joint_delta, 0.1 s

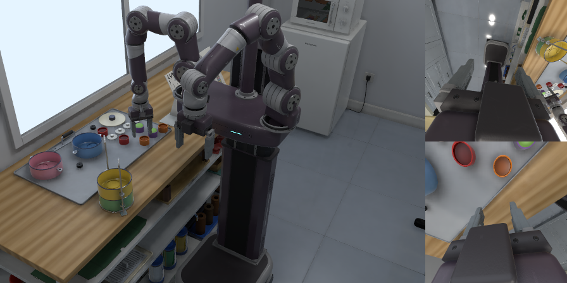R joints 78 10 66 106 -22 -2 69, 109 -398 117, 1 1 -100, -82 57 -1, 60. L joints -20 13 11 101 0 55 20, 409 57 387, 0 0 -100, 0 -100 0, 94. Torso joints 881. Base. Camera 1352 652 1174, -72 -41 -56, -51 86 4

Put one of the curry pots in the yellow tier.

R599521534421460521444500 L500500500500499500501500 B500500500
